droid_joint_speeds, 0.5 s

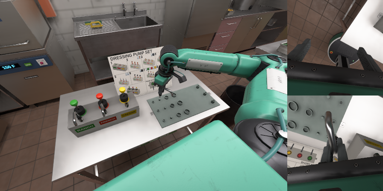R joints 76 69 -76 125 -94 92 29, 464 -320 197, 2 2 -100, -45 89 1, 10. L joints 96 78 -85 122 97 -98 60, 449 392 276, 0 0 -100, 26 -97 0, 110. Torso joints 668. Base. Head -27 48. Camera 124 -36 649, 59 -30 -75, -46 -89 0

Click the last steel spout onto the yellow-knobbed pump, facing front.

[0.16, -0.64, -0.03, -0.17, 0.03, 0.19, 1.04, 1.00, 0.00, 0.00, 0.00, 0.00, 0.00, 0.00, 0.00, 0.00, 0.000, 0.000, 0.000, 0.000, 0.00, 0.00]
